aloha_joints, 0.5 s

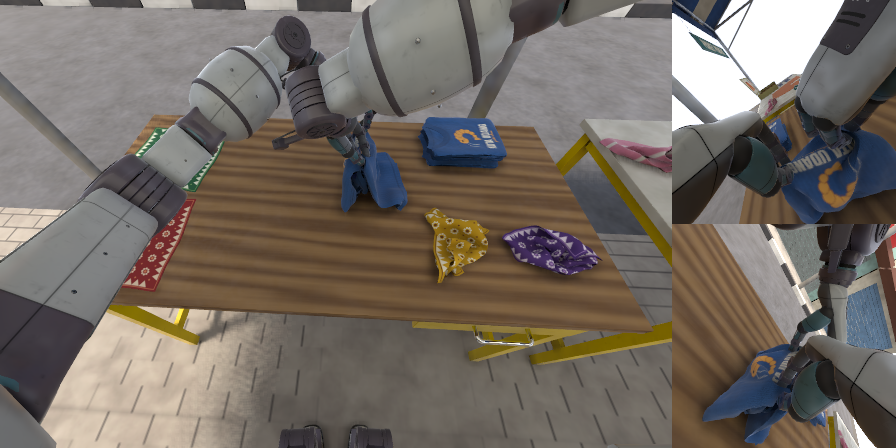R joints 134 19 -124 112 60 -85 90, 694 -56 962, -2 -46 -89, 100 -5 0, 0, tips 20 51 151, 31 71 154, 5 70 154. L joints 86 18 -51 69 96 -74 -58, 821 -62 960, -1 -26 -97, 5 97 -26, 0, tips 25 -51 152, 28 -72 155, 6 -67 153. Torso joints 459. Base. Head 0 56. Camera 198 0 1405, 56 0 -83, 0 -100 0
[1.509, 0.322, -0.887, 1.201, 1.678, -1.300, -1.010, 0.00, 0.025, -0.051, 0.152, 0.028, -0.072, 0.155, 0.006, -0.067, 0.153, 2.347, 0.338, -2.165, 1.947, 1.049, -1.485, 1.576, 0.00, 0.020, 0.051, 0.151, 0.031, 0.071, 0.154, 0.005, 0.070, 0.154, 0.459, 0.000, 0.000, 0.000, -0.001, 0.977]

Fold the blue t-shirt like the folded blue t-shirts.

[1.479, 0.370, -0.859, 1.212, 1.700, -1.320, -1.052, 0.00, 0.024, -0.071, 0.143, 0.029, -0.052, 0.147, 0.007, -0.061, 0.150, 2.310, 0.244, -2.150, 1.879, 1.078, -1.520, 1.583, 0.00, 0.024, 0.071, 0.143, 0.029, 0.053, 0.147, 0.007, 0.064, 0.151, 0.461, 0.000, 0.000, 0.000, -0.001, 0.977]
